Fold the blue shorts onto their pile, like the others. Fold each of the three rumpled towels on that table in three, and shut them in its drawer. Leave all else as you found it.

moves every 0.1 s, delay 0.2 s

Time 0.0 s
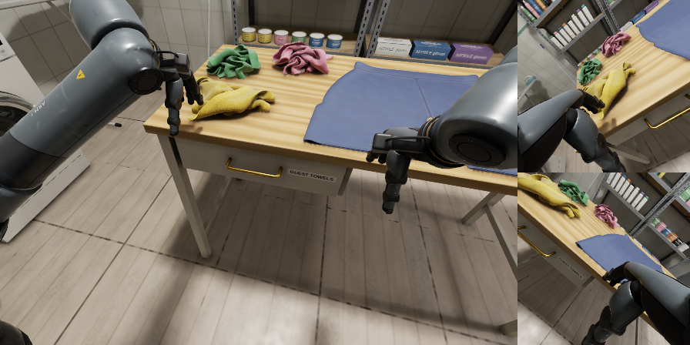C546 R556583322500600500518500598096t517487622i529606624m506607625r482607621e625556250 L461574363499600500481500402096t517513622i529394623m506393625r482393621e395576293 E510546

hold
E490498
E465491
E432483
E400475
E380471
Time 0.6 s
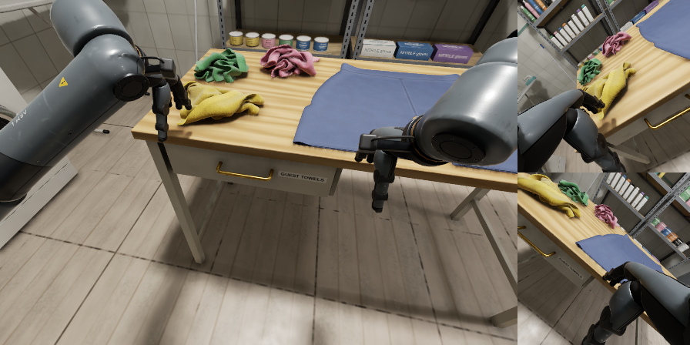C545 R548583326500600500510500599096t517487622i529606624m506607625r482607621e623556260 L451574359499600500489500401096t517513622i529394624m506393625r482393621e391576284 E506545

E376470
E391473
E421480
hold
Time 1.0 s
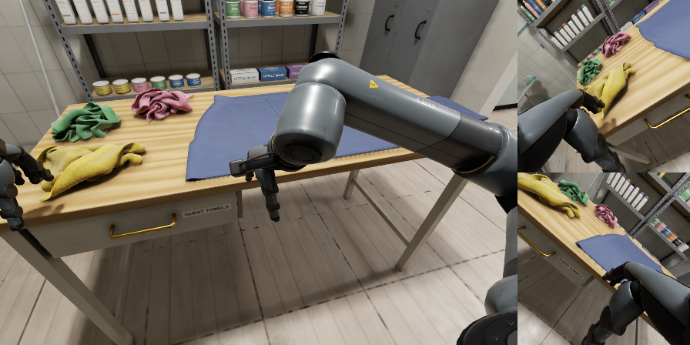C538 R496586336500600500462500592096t517487622i529606624m506607625r482607621e592559314 L394577319499600500538500407096t517513622i529394623m506393625r482393621e377579224 E477538

hold
hold
hold
hold
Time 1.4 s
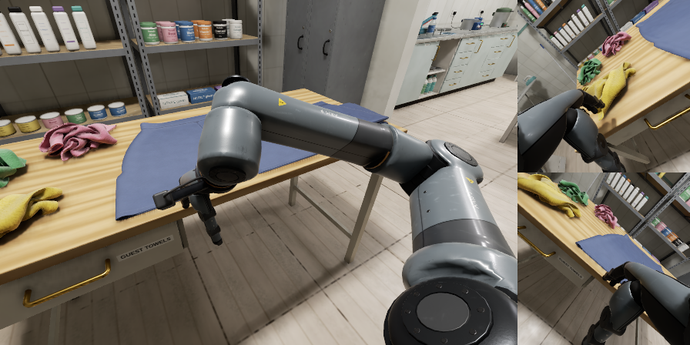C535 R474587332500600500443500582096t517487622i529606624m506607625r482607621e573560330 L378578295500600500556500417096t517513622i529394623m506393625r482393621e381580199 E465535

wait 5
Re501497499 Le501498498
hold
R500501500e502494499 Le501495496
Re502494499 Le502495495
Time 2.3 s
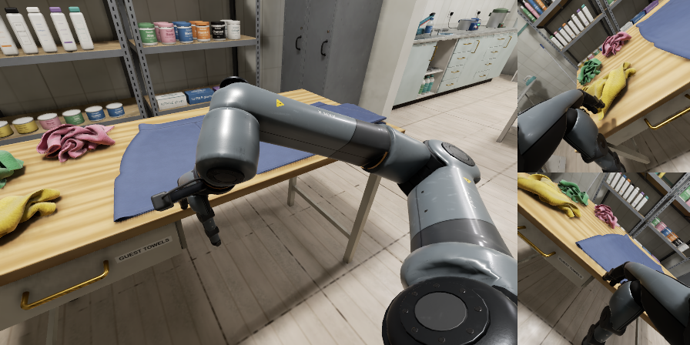C535 R473588332500600500443500582096t517487622i529606624m506607625r482607621e572560331 L377579294500600500556500417096t517513622i529394623m506393625r482393621e381581198 E465535

Re502493499 Le502494495
Re502493499 L501501500e502494495
Re502492498 L500501499e502493495
Re502490498 Le503492494
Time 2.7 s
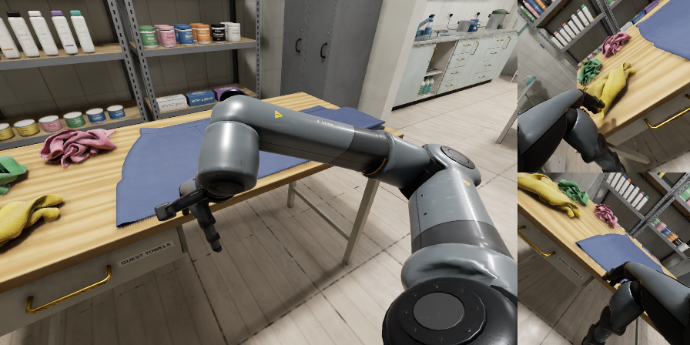C535 R473592332501600500443500582096t517487622i529606623m506607625r482607621e573562330 L377583294500600500556500417096t517513622i529394623m506393625r482393621e381582196 E465535

Re503490498 Le503491494
Re502489498 Le503491494
Re502489498 Le504490494
Re502488498 L501501500e504489494
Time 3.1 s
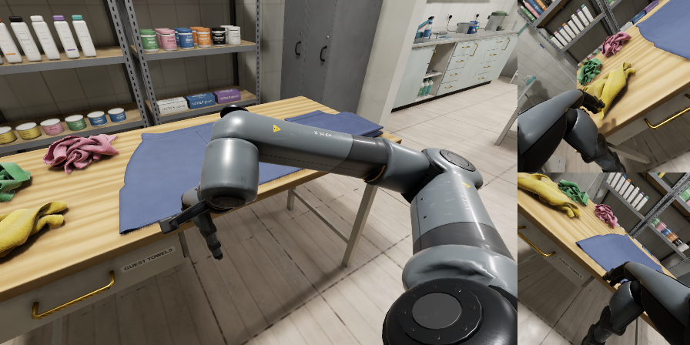C535 R473597332501600500443500582096t517487622i529606623m506607625r482607621e574563330 L377588294500600500557500417096t517513622i529394623m506393625r482393621e383584194 E465535

Re502488498 Le504488494
Re502488498 Le504488494
Re502488498 Le504487494
R500501500e501488498 Le504487494
